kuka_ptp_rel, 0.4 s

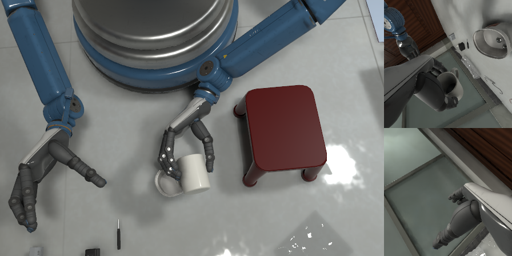R joints -3 17 -22 84 46 39 40, 726 -202 411, 82 57 8, 49 -76 43, 136, tips 21 -16 175, 30 148 177, 6 149 178, -18 150 173, -40 147 146. L joints 30 35 -93 89 -76 -46 39, 652 85 241, 98 15 -15, -14 99 6, 69, tips 22 -22 177, 30 -113 178, 6 -112 178, -18 -106 173, -39 -108 155. Torso joints 17. Camera 839 87 1155, -32 1 -95, 9 100 -2

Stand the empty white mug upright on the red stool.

L: PTP_REL {A1 -1.20, A2 6.52, A3 4.35, A4 10.99, A5 14.39, A6 1.08, A7 1.12}
L: GRIP(54.2)
